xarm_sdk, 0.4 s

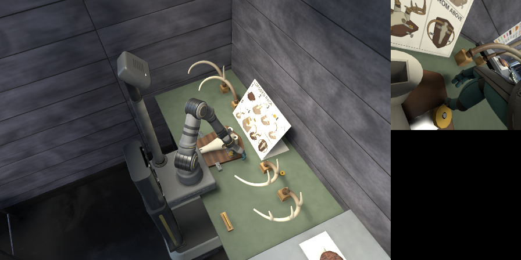R 390 49 41, 0 0 -100, 57 -82 0, 36, tips 11 18 104, 20 66 105, 6 67 106. Base. Camera -72 -711 1460, 17 59 -79, 92 -39 -9
arm.set_servo_cartesian([389.7, 48.8, 40.7, -179.8, 0.1, 34.5])
arm.set_gripper_position(376)
arm.move_thumb(11.2, 18.1, 103.5)
arm.move_index(20.4, 66.1, 105.4)
arm.move_middle(5.8, 66.7, 105.5)
base.move(0.0, 0.0, 0.0)

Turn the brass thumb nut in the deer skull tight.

arm.set_servo_cartesian([375.5, 47.5, 40.7, -179.9, 0.2, 34.8])
arm.set_gripper_position(503)
arm.move_thumb(7.8, 5.3, 104.3)
arm.move_index(20.4, 66.2, 105.4)
base.move(-0.1, 0.1, 0.0)
